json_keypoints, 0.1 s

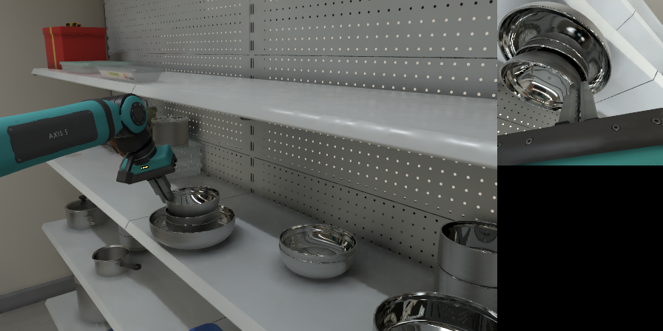R 440 191 104, 46 11 -88, -70 65 -29, 4. Camera 25 -695 430, 57 78 -26, 81 -59 0
{"arm": {"points": [384.6, 177.9, 209.4, 448.2, 182.9, 107.0, 431.4, 198.4, 100.1]}}

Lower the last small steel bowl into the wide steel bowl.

{"arm": {"points": [387.3, 177.6, 202.3, 451.4, 179.7, 99.4, 426.4, 202.2, 90.2]}}
